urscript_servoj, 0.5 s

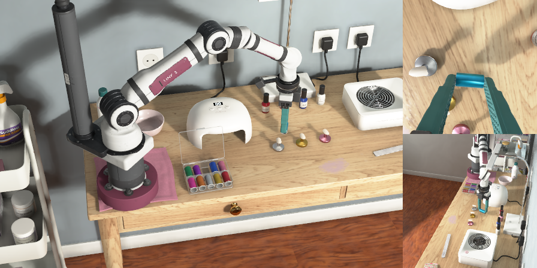R joints 28 58 68 -17 62 21, 457 -241 800, 1 -1 -100, 91 41 1, 40. Camera -964 -952 2119, 61 44 -65, 58 -82 -1
servoj([0.4861, 1.0080, 1.1951, -0.2900, 1.0820, 0.3729])
rq_move(126)

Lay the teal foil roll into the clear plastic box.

servoj([0.5911, 0.6412, 1.7100, -0.1163, 0.8920, 0.1107])
rq_move(145)
